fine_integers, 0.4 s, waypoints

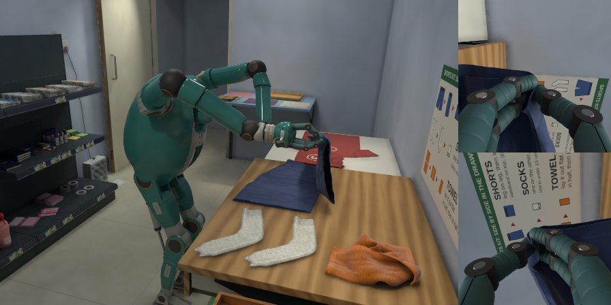R 701 -405 1132, 100 -1 0, 0 11 -99, 0, tips 0 -5 145, 12 3 147, -12 6 147. L 668 52 1007, 100 1 -4, 4 0 100, 0, tips 0 4 145, 12 -5 147, -12 -6 148. Base. Camera 739 -1594 1476, -26 91 -33, 96 28 3
70115,-40472,113161,-11230,12670,-11283,0,0,-522,14521,1151,259,14720,-1152,625,14698,66813,5165,100667,12339,12470,12046,0,0,412,14549,1151,-503,14686,-1152,-637,14793,0,0,0

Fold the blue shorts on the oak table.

67804,-40404,109466,-11205,12663,-11295,13,0,1978,12964,1152,-1899,13487,-1152,-1445,13553,65884,5179,99824,12335,12448,12079,0,0,-2142,12893,1152,1572,13555,-1152,1674,13506,6,-10,1
